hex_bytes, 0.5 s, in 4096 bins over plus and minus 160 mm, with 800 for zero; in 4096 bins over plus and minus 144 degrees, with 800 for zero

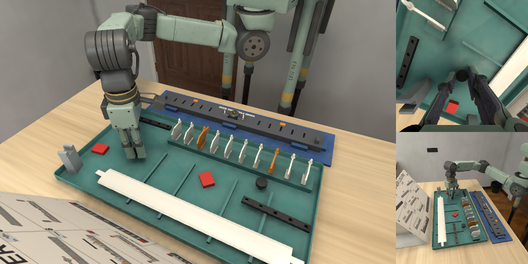R -161 428 426, 0 100 0, 6 0 -100, 27. Base. Camera 468, -2 67 74, 100 2 0

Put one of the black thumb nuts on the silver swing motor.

8B579B6E080080079CD69800800800
